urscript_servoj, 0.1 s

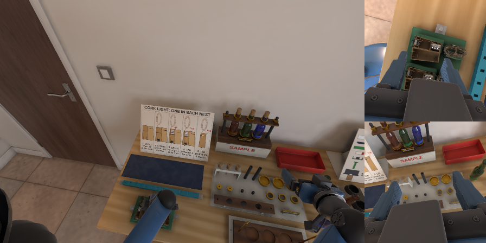R joints 31 -12 145 25 -83 -22, 452 -328 383, 82 0 -57, 0 -100 0, 94. L joints -20 -11 95 -27 -96 115, 333 230 56, -4 50 -86, 100 7 0, 63. Torso joints 822. Base. Camera 108 14 946, 67 12 -73, 18 -98 0
servoj([0.5338, -0.2025, 2.5257, 0.4332, -1.4480, -0.3824]) # right
rq_move(0) # right
servoj([-0.3566, -0.1909, 1.6494, -0.4764, -1.6832, 2.0023]) # left
rq_move(85) # left
set_torso([0.822])
set_base([0.000, 0.000, 0.0000])

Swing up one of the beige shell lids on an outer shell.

servoj([0.5336, -0.2030, 2.5268, 0.4330, -1.4482, -0.3821]) # right
servoj([-0.3394, -0.1898, 1.6185, -0.4782, -1.6493, 2.0004]) # left
